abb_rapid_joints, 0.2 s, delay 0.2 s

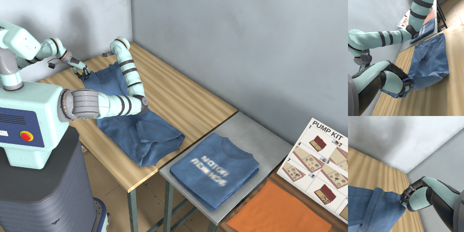R joints 45 39 -10 104 70 -105 53, 583 -240 222, 14 2 -99, 97 18 14, 0, tips 13 37 102, 17 47 104, 3 46 103. L joints 68 23 -46 106 97 -87 23, 400 -95 222, 1 -10 -99, -9 99 -10, 0, tips 14 -37 103, 16 -49 105, 4 -48 104. Torso joints 261. Base. Camera -775 -631 1174, 72 5 -69, 11 -99 5
T_ROB_R: MoveAbsJ [45.4,38.8,-9.7,103.8,69.8,-105.0,53.2], vmax, fine, tool0;
T_ROB_R: g_MoveTo 0.0;
T_ROB_R: Set_thumb [13.3,37.3,101.9];
T_ROB_R: Set_index [17.4,47.4,104.4];
T_ROB_R: Set_middle [3.3,45.6,103.1];
T_ROB_L: MoveAbsJ [68.2,23.5,-45.6,106.0,96.8,-87.4,23.5], vmax, fine, tool0;
T_ROB_L: g_MoveTo 0.0;
T_ROB_L: Set_thumb [14.3,-36.6,102.9];
T_ROB_L: Set_index [16.1,-48.9,105.3];
T_ROB_L: Set_middle [3.7,-47.8,104.0];
Set_torso [260.5];
Set_base [0.0,0.0,0.0];

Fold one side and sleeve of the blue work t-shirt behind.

T_ROB_R: MoveAbsJ [44.6,39.4,-9.0,105.0,70.5,-105.1,53.3], vmax, fine, tool0;
T_ROB_R: Set_thumb [14.6,48.5,96.6];
T_ROB_R: Set_index [16.6,37.0,100.2];
T_ROB_R: Set_middle [3.8,44.1,102.2];
T_ROB_L: MoveAbsJ [68.7,23.0,-46.1,106.5,96.2,-87.6,24.7], vmax, fine, tool0;
T_ROB_L: Set_thumb [15.0,-51.3,95.9];
T_ROB_L: Set_index [16.5,-35.5,100.0];
T_ROB_L: Set_middle [3.9,-43.8,102.2];
Set_base [-13.4,-16.0,0.0];
